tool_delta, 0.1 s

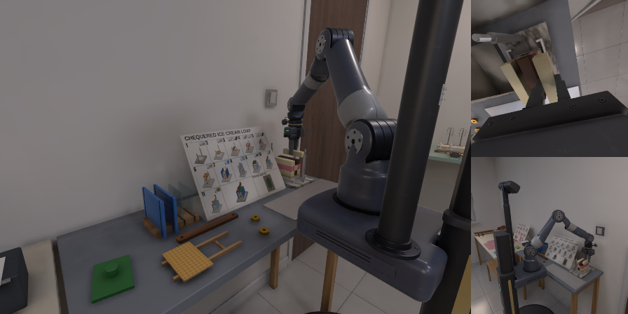R 286 248 1069, 0 100 0, 75 0 66, 24. Base. Camera 385, 0 25 97, 100 0 0

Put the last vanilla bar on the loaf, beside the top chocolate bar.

R500499499500500500497 B500500500
